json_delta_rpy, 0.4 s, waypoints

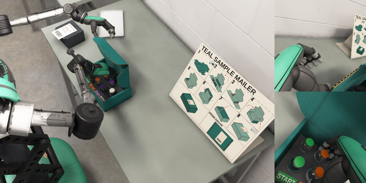R 469 23 871, 2 2 -100, 100 9 2, 71, tips 15 5 125, 21 91 125, 4 91 125, -12 85 122, -27 87 110. L 574 160 979, -1 -82 -58, -99 7 -9, 51, tips 15 -14 125, 21 -80 126, 4 -80 126, -12 -81 122, -27 -83 109. Base. Camera 166 -848 1947, 30 53 -79, 86 -51 -1

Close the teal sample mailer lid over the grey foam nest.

{"right": {"position": {"x": -0.4, "y": -0.7, "z": -4.3}, "rotation": {"roll": 0.0, "pitch": -0.2, "yaw": 0.0}, "grip": 0.58, "thumb": {"thumb_x": 2.6, "thumb_y": 39.1, "thumb_z": -6.8}, "index": {"index_x": -1.4, "index_y": -26.3, "index_z": -1.9}, "middle": {"middle_x": 1.7, "middle_y": -13.1, "middle_z": -1.8}, "ring": {"ring_x": 0.0, "ring_y": -0.2, "ring_z": 0.0}, "little": {"little_x": -0.8, "little_y": 0.5, "little_z": -0.4}}, "left": {"position": {"x": -38.7, "y": -18.6, "z": 0.1}, "rotation": {"roll": -1.8, "pitch": -2.1, "yaw": -5.1}, "thumb": {"thumb_x": 0.0, "thumb_y": 0.2, "thumb_z": -1.0}, "index": {"index_x": 0.0, "index_y": -0.3, "index_z": 0.0}, "middle": {"middle_x": 0.1, "middle_y": -0.9, "middle_z": -0.1}, "ring": {"ring_x": 0.0, "ring_y": 0.4, "ring_z": 0.0}}}
